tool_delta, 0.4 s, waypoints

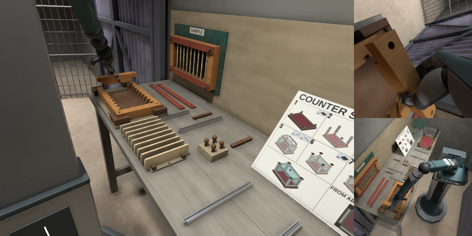R -335 385 1138, 48 88 6, -46 20 86, 35, tips 16 22 124, 21 72 125, 4 72 125. Base. Camera 482, 2 49 87, 100 -3 0

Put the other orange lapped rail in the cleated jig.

R500499499500500500485t501530491i500480494m501488496 B542500497
